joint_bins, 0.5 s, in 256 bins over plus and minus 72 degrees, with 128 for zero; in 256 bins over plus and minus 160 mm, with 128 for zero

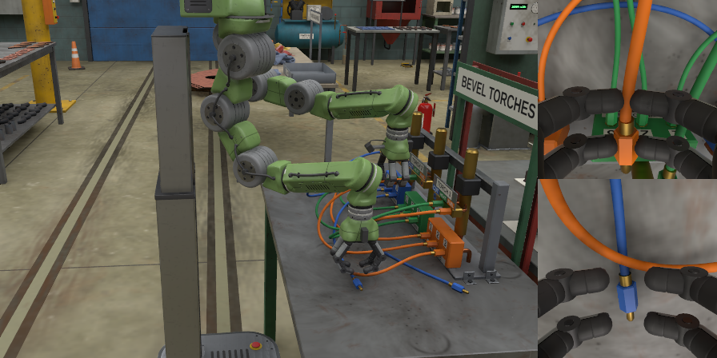R joints 40 -25 48 80 132 127 95, 340 -426 34, 0 -5 -100, 100 -1 0, 22, tips 19 -19 131, 18 19 131, -18 20 131, -18 -19 131. L joints -42 33 39 30 43 -132 2, 509 -164 162, 2 10 -99, -4 99 10, 3, tips 18 9 130, 18 -10 130, -18 -14 129, -18 13 129. Torso joints 818. Base. Camera -39 -1585 738, 12 93 -36, 99 -13 1

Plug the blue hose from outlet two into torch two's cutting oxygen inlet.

128 128 128 128 128 128 128 45 128 128 128 128 128 128 128 128 128 128 128 128 129 140 114 124 121 138 118 0 128 128 128 128 128 128 128 128 128 128 128 128 128 128 128 128
